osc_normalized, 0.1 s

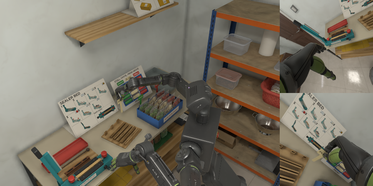R 647 -261 223, 12 -4 -99, 97 -22 12, 0, tips 15 40 123, 20 53 125, 6 51 124, -10 38 59, -21 39 55. L 309 360 344, 0 0 -100, -100 0 0, 96, tips 15 12 123, 21 -106 124, 4 -106 125, -13 -107 122, -28 -104 102. Base. Camera -59 1019 1361, 31 -74 -60, -93 -37 -4

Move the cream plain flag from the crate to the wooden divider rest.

[0.034, 0.058, -0.054, -0.001, 0.002, 0.014, 1.00, 0.000, 0.000, 0.000, 0.000, 0.000, 0.000, 0.000, 0.000, 0.000, 0.000, 0.000, 0.000, 0.000, 0.000, 0.000, 0.000, 0.000, 0.000, 0.000, 0.000, 0.000, -1.00, 0.000, 0.000, 0.000, 0.000, 0.000, 0.000, 0.000, 0.000, 0.000, 0.000, 0.000, 0.000, 0.000, 0.000, 0.000, 0.000, 0.000, 0.000]
